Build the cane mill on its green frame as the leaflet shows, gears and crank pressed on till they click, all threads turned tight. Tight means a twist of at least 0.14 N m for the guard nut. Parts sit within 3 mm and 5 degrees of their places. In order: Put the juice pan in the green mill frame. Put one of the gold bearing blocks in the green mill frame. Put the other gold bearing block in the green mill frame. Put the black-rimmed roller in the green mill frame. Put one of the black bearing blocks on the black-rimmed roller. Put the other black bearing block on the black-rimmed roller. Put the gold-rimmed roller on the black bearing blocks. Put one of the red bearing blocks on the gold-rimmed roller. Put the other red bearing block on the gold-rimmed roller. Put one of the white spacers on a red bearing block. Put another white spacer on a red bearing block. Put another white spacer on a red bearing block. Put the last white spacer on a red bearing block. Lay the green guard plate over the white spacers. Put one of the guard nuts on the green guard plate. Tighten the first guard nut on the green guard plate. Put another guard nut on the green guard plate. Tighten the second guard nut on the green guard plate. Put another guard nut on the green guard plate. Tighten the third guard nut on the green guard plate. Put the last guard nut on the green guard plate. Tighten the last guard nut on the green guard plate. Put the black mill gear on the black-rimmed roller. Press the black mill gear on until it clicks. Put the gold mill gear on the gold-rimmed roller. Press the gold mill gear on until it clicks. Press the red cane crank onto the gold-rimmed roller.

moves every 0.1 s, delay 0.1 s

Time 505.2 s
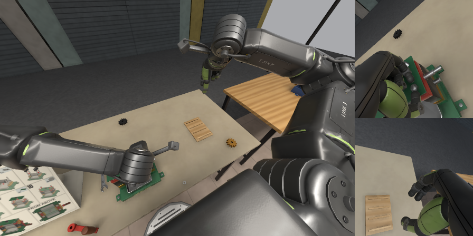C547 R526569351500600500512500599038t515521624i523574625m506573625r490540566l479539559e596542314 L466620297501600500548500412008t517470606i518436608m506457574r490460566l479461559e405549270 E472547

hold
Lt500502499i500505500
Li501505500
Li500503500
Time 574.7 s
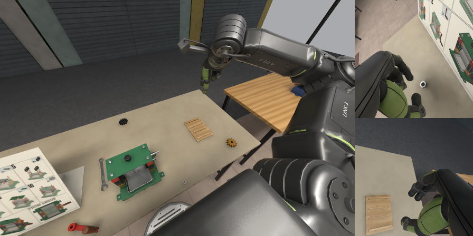C547 R526569352500600500512500599038t515521624i523574625m506573625r490540566l479539559e597541314 L358651222500600500590500543013t517473606i517433608m506457574r490460566l479461560e376559171 E472547

L495520498500512500500
L497514499
L499507500500502500500
hold
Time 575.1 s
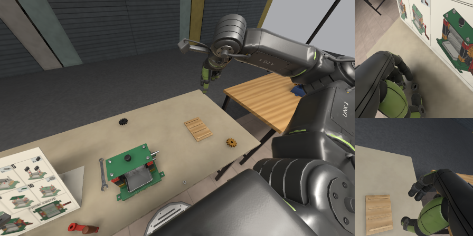C547 R526569352500600500512500599038t515521624i523574625m506573625r490540566l479539559e597541314 L355659221500600499596500527013t517473606i517433608m506457574r490460566l479461560e376560172 E472547

Lt500501500
Lt500497499i501504499m500500499r500500499l500500499
Lt501491497i502509497m500500497r500500497l500500497
Lt501489496i502511496
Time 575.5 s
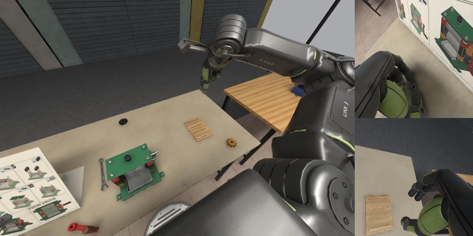C547 R526569352500600500512500599038t515521624i523574625m506573625r490540566l479539559e596541314 L355660221500600499597500526011t517472606i518435606m506457573r490460565l479461559e375560172 E472547

Lt501493498i501507498m500500497r500500497l501500497
Lt500497500i500503500m500500497r500500497
Lt500501501i500499502m500500497l501499498
Lm500500497r500500497l500500498
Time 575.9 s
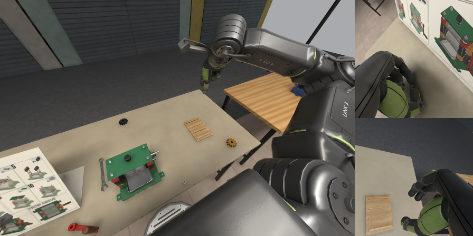C547 R526569352500600500512500599038t515521624i523574625m506573625r490540566l479539559e597541314 L355660221500600499597500526002t518466605i519441605m506457569r490460561l479461556e375560172 E472547

L500495499t500499500i500502500m500500497l500500498
L500489500t500498500m500500497r500499498l500500498
L500483500m500499498r500499498l500499498
L501482500t500497500i500502500m500499498
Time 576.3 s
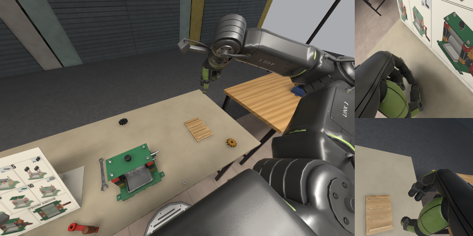C547 R526569352500600500512500599038t515521624i523574625m506573625r490540566l479539559e597541314 L355657221500600499597500526002t518466605i519441606m507457565r490460559l479460553e376560171 E472547

L501484499t500497499r500499499l500499499
L501489500i500503500r500498499
L500494500
Lt500497499i501504499
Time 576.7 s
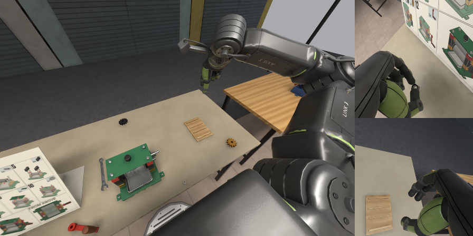C547 R526569352500600500512500599038t515521624i523574625m506573625r490540566l479539559e596541314 L355651221500600499597500526002t518465606i518441608m507456564r490458557l478459552e378558167 E472547

Lt500496499i501504498
hold
Li500502499
Lt500502502i500499502m500500503r500501503l501501502
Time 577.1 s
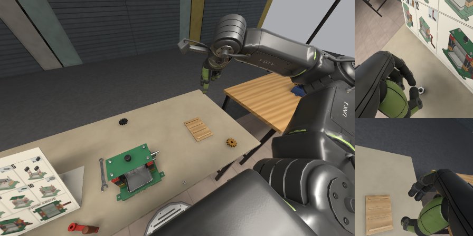C547 R526569352500600500512500599038t515521624i523574625m506573625r490540566l479539559e597541314 L355651221500600499597500526000t518462605i519445606m507456564r490458557l478459552e378558167 E472547

L502500500t500499502i500503502m500501510r500502509l501502508
Lt500497501
Lt500495500i500504500
Lt500498500i500501500
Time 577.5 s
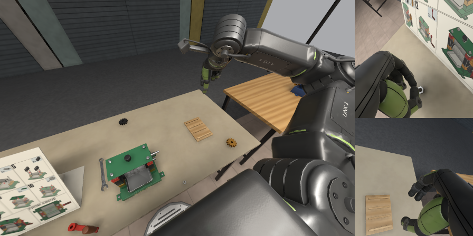C547 R526569352500600500512500599038t515521624i523574625m506573625r490540566l479539559e597541314 L355651221500600499597500526000t518461607i519447608m507457573r490460565l479461559e378558167 E472547

Lt500498498i501503498r500500499l500500499
Lt500498498m500500498r500500497l500500498
Lr500500498
Lt500502500i499498500
Lt500509502i499490501m500500501r500500501l500500501
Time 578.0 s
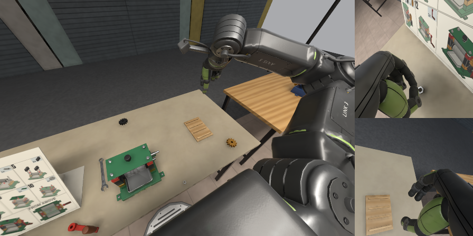C547 R526569352500600500512500599038t515521624i523574625m506573625r490540566l479539559e597541314 L355651221500600499597500526000t518460606i520448608m507457572r490460564l479461558e378558167 E472547

Lt500513500i498486500m500500502r500500502l500500502
Li498488500
hold
hold
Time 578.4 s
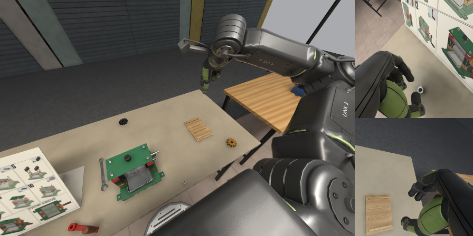C547 R526569352500600500512500599038t515521624i523574625m506573625r490540566l479539559e597541314 L355651221500600499597500526011t518472606i517434608m507457574r490460565l479461559e378558167 E472547

hold
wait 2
L500506498500503500500
L500514497500506500500
L500517497501506500500
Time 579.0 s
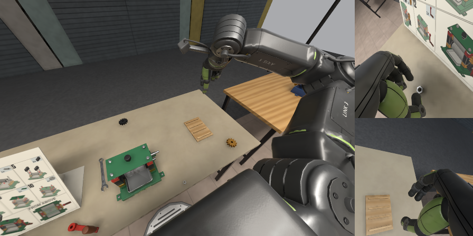C547 R526569352500600500512500599038t515521624i523574625m506573625r490540566l479539559e597541314 L355653221500600499597500523013t518473606i517433608m507457574r490460566l479461560e378558167 E472547

L500515498501505501500
L500511499
L500506500
L501502500
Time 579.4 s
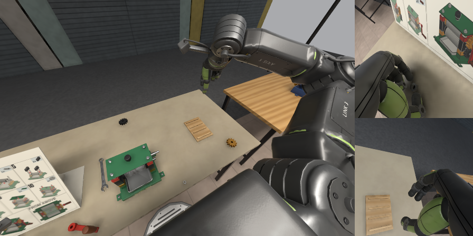C547 R526569352500600500512500599038t515521624i523574625m506573625r490540566l479539559e597541314 L355659220499600500598501517013t518473606i517434607m507457574r490460566l479461560e377559170 E472547

hold
hold
Lt500496500i501504501
hold
Li500504501
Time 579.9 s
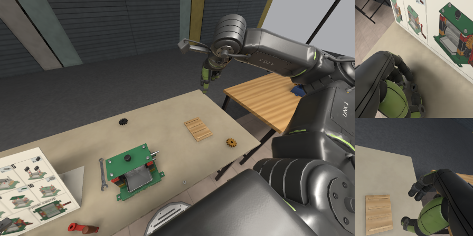C547 R526569352500600500512500599038t515521624i523574625m506573625r490540566l479539559e596541314 L354660221499600500598501518010t518471606i518435607m507457574r490460566l479461560e376560170 E472547

Lt500497501i500504501
Li500504501
Lt500498500i501504501
L501502499t500497500i501504501
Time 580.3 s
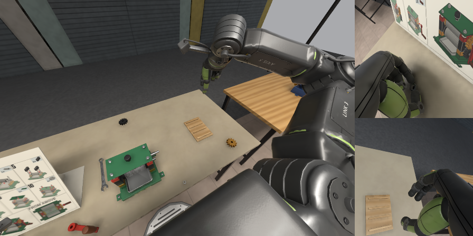C547 R526569352500600500512500599038t515521624i523574625m506573625r490540566l479539559e596541314 L354659221499600500598501517004t518468607i518439607m507457574r490460566l479461560e376560170 E472547

Lt500497500i500505501
Lt500501500i499500500
Lt500499499i500502499m500500499r500500499l500500499
L502502499t501498498i501502498m500500497r500500497l501500497
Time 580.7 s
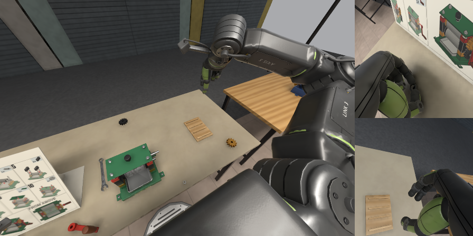C547 R526569352500600500512500599038t515521624i523574625m506573625r490540566l479539559e596541314 L354659221499600500598501518003t517467606i518441607m507457574r490460566l479461560e376560170 E472547

L502497499
L502492499t500497499i500503499m500500497r500500497l501500497
L501485500m500500497r500500497l500500498
L500481500i500504499m500500497l500500498
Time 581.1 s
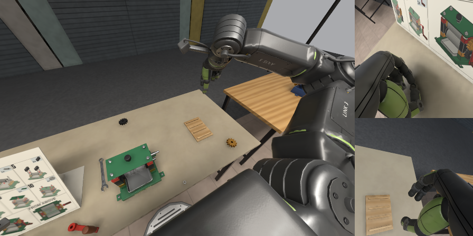C547 R526569352500600500512500599038t515521624i523574625m506573625r490540566l479539559e597541314 L355657220499600500598501517002t518466606i518442607m507457570r491460562l479461556e377559169 E472547

L500483499m500500497r500500497l500499498
L501488500t500497499m500500497l500499498
L501493500
Lm500499498r499499499l500499499
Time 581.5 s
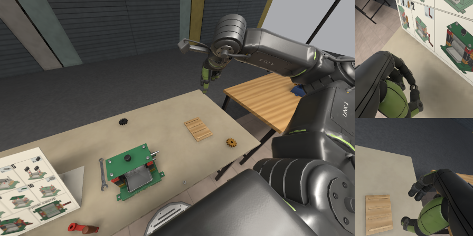C547 R526569352500600500512500599038t515521624i523574625m506573625r490540566l479539559e596541314 L355652221500600500598500518002t518466606i518442608m507457566r491460559l479460553e379557165 E472547

hold
hold
L509487507500496500500r500499499l500499499
L518472515500492500500
L525462522500488500500
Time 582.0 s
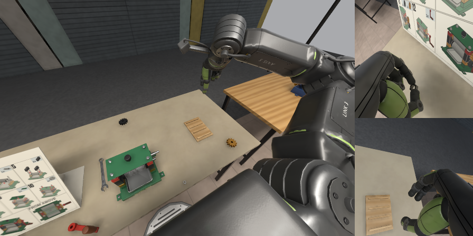C547 R526569352500600500512500599038t515521624i523574625m506573625r490540566l479539559e597541314 L356649222500600500598500520002t518466606i518442608m507456565r490459558l478459553e379557165 E472547

L528456526500485500500
L530452528500485500500
L530454527499485500500
L528463524499486500500
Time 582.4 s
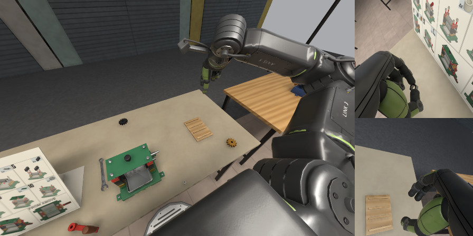C547 R526569352500600500512500599038t515521624i523574625m506573625r490540566l479539559e596541314 L368631233499600501592500539002t518466606i518442608m507456565r490458557l478458552e375558173 E472547

L525473521500488500500e488497540
L524479521500488499500e490490543
Re499499500 L530484527500485499500e492481559
L538489534500480500500e498473575
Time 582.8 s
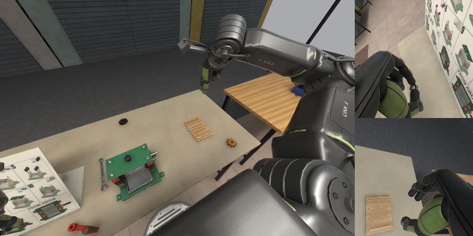C547 R526569352500600500512500599038t515521624i523574625m506573625r490540566l479539559e597541314 L379618243500600501582500557002t518466606i518442608m507456565r490458557l478458552e370557191 E472547

L544493539499477500500e508468584
L546496541499477500500e519467582
L547498542500476500500e525473573
L547499541501476500500e528487562
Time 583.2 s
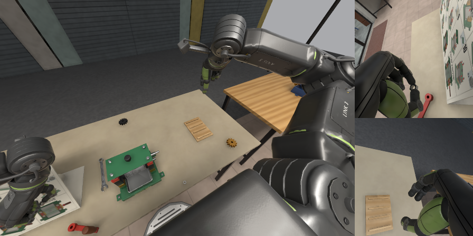C547 R526569352500600500512500599038t515521624i523574625m506573625r490540566l479539559e597541314 L397615260499600500560501580002t518466606i518442608m507456565r490458557l478458552e373544225 E472547

L547500541501476499500
L547500541501477499500
L545500540501477499500
L543500538501478499500
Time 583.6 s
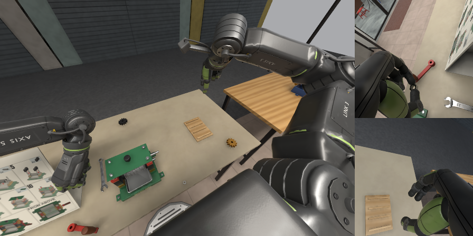C547 R526569351500600500512500599038t515521624i523574625m506573625r490540566l479539559e596541314 L417614279498600499528501596002t518466606i518442608m507456565r490458557l478458552e385541250 E472547

L534500530501483499500
L522501519501489499500
L511500509502494499500
L503500502
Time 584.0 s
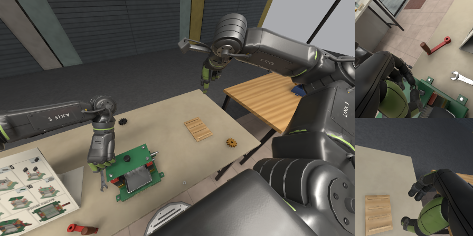C547 R526569351500600500512500599038t515521624i523574625m506573625r490540566l479539559e596541313 L431614292498600499503501600002t518466606i518442608m507456565r490458557l478458552e395544262 E472547

L500500499501500499500
hold
hold
hold
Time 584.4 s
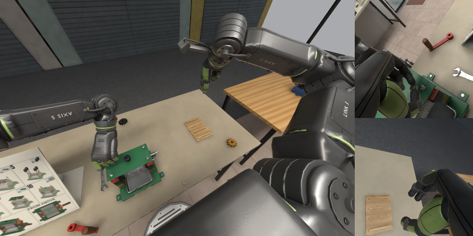C547 R526569351500600500512500599038t515521624i523574625m506573625r490540566l479539559e596541314 L432614293498600500501500600002t518466606i518442608m507456565r490458557l478458552e396545262 E472547

hold
L499499498
L498499497
L498499498
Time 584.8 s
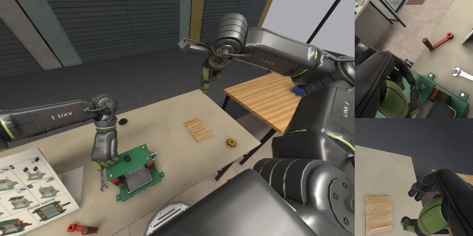C547 R526569351500600500512500599038t515521624i523574625m506573625r490540566l479539559e596541313 L432614293499600500501500600002t518466606i518442608m507456565r490458557l478458552e396545262 E472547

hold
hold
hold
L497501498500500499500
L495503497
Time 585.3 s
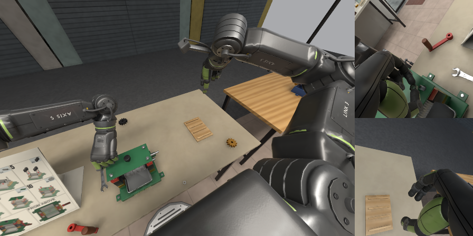C547 R526569351500600500512500599038t515521624i523574625m506573625r490540566l479539559e596541313 L432614293499600500501500600002t518466606i518442608m507456565r490458557l478458552e396545262 E472547

L496505498500500499500
L497504498
L499503499i501505498
L500502499
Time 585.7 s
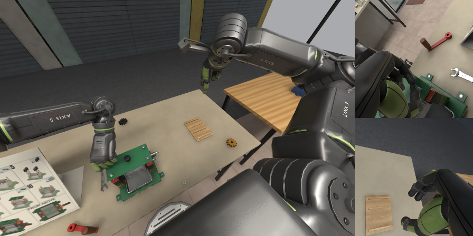C547 R526569351500600500512500599038t515521624i523574625m506573625r490540566l479539559e596541314 L431616293500600500501500600002t518466606i518442608m507456565r490458557l478458552e395546261 E472547

L500502498500504500500
L500502498500508500500
L500502498500513500500e506497505
L499502499500518500500
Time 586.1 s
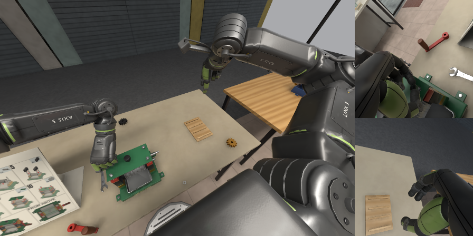C547 R526569351500600500512500599038t515521624i523574625m506573625r490540566l479539559e596541314 L431618292500600500507500600002t518466606i519442608m507456565r490458557l478458552e395547262 E472547

L499501499500526500500e512485507
L499501498500534500500
L499501498500543500500
L499501498500548500500e506488502
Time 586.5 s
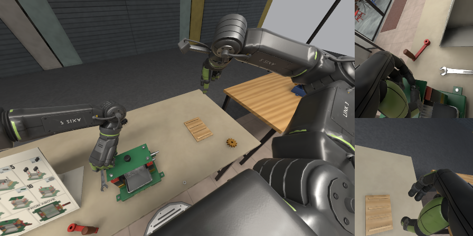C547 R526569351500600500512500599038t515521624i523574625m506573625r490540566l479539559e596541313 L430619292500600500545500589002t518466606i519442608m507456565r490458557l478458552e399542265 E472547

L498500498500551500500
L499500498500552500500
L499500499500552500500
L499500499499552500500
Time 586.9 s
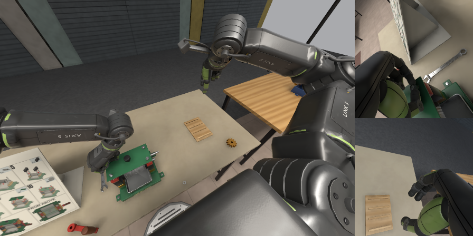C547 R526569351500600500512500599038t515521624i523574625m506573625r490540566l479539559e596541314 L430619292500600500594500534002t518466606i519442608m507456565r490458557l478458552e400537264 E472547

L499500499500552499500
L499500499500552499500
L500500499500552500500
L500500498500552500500
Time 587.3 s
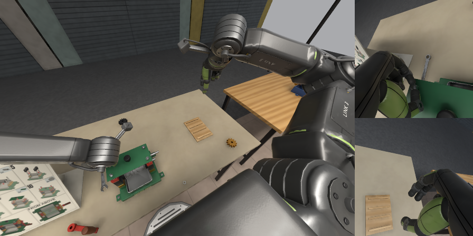C547 R526569351500600500512500599038t515521624i523574625m506573625r490540566l479539559e596541314 L429619293500600500590500456002t518466606i519442608m507456565r490458557l478458552e393532256 E472547

L501500498500552499500e464508453
L501500498500552499500e464515448
L501500498500552499500
L501500498501550499500t500498500i501506497
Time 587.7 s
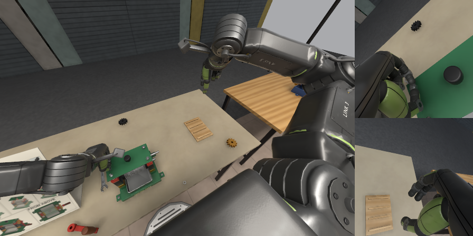C547 R526569351500600500512500599038t515521624i523574625m506573625r490540566l479539559e597541313 L430619293500600499533500405002t518466606i518441608m507456565r490458557l478458552e380533237 E472547

L501500498501538499500
L501500498500526499500t500499500e504484494
L500500498500519499500
L500500498500518500500
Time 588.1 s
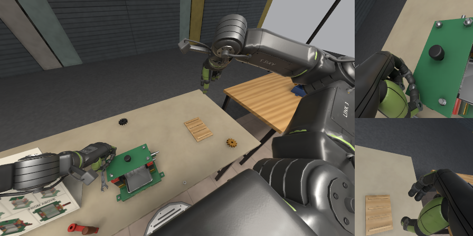C547 R527569351500600500512500599038t515521624i523574625m506573625r490540566l479539559e597541313 L430619293500600500473500404002t517465606i518441608m507456565r490458557l478458552e377528227 E472547

L499500498499518500500e508487506
L499500499500514499500t500499500i501503499e502497502
L498500499500507499500t500499500i500501500e500501501
L498500499500502500500t500502500i500497500
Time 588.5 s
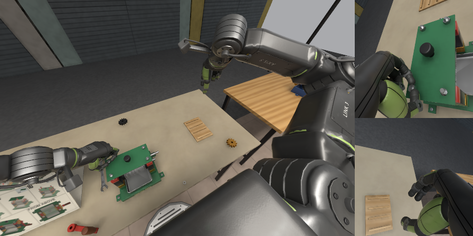C547 R526569351500600500512500599038t515521624i523574625m506573625r490540566l479539559e596541313 L430619293500600500449500414002t517466606i518442608m507456565r490458557l478458552e380523228 E472547

L499500499500500500500t500505501i499496500
Lt500507500i499493499m500500502r500500502l500501501
Lt500504500m500501505l500502504
Li500497500m500500506r500501506l500500503
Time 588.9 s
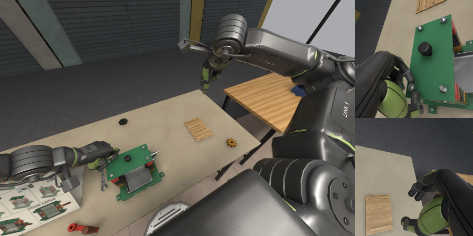C547 R526569351500600500512500599038t515521624i523574625m506573625r490540566l479539559e597541314 L430619293500600500447500415009t517470607i518437608m507456565r490458558l478459552e380523228 E472547

Lm500500506l500500503
L500499499500497500500i500501500m499500504r500499503l500500503
L500499498500485500500m499500503r500500502l500500502
L499499499500471500500r500500502l500500502
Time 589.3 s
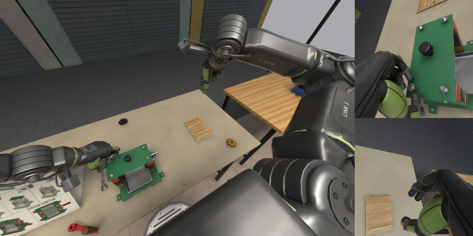C547 R526569351500600500512500599038t515521624i523574625m506573625r490540566l479539559e596541314 L430620293500600500449500414011t517472606i518434608m506456572r490459563l478460557e379524227 E472547

L497498500501464500500m500500501r500501502l501500501e489533497
L498498500501458500500
L500499500500450500500r500501501l501501501e508515532
L500500499500445500500
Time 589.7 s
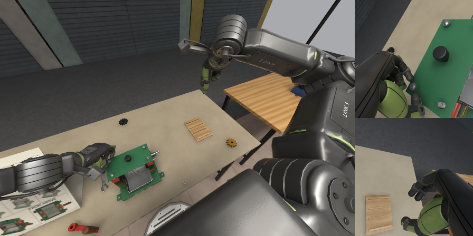C547 R526569351500600500512500599038t515521624i523574625m506573625r490540566l479539559e597541314 L429620294500600500498500400011t517472607i517434608m506456574r490459566l478460558e374539226 E472547

L501499498500443501500
L501499498499441501500e530508556
L501500497499441501500e533508551
L501500497499441501500e539492545
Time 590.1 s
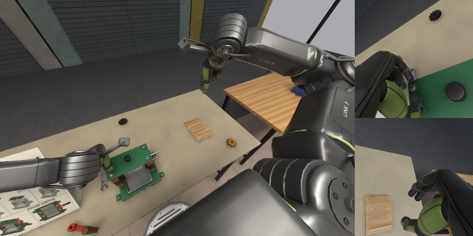C547 R526569351500600500512500599038t515521624i523574625m506573625r490540566l479539559e596541314 L429619293501600500574500433011t517472607i517434608m506456574r490460566l479461559e383544247 E472547

L501500497499440501500e539480537
L500500497498440501500e534481527
L501499498499440501500e524489518
L501499498500441500500
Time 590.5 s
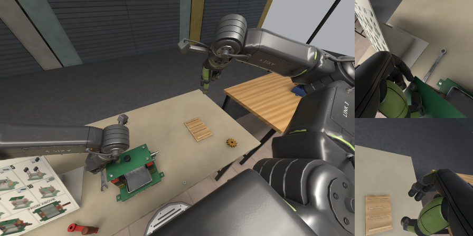C547 R526569351500600500512500599038t515521624i523574625m506573625r490540566l479539559e596541313 L430620292500600500599500516011t517472607i517434608m506456574r490460566l479461559e397539262 E472547

L500499499500442500500
L500499499500441500500
L501499499500441500500e492511496
L501500500500442500500
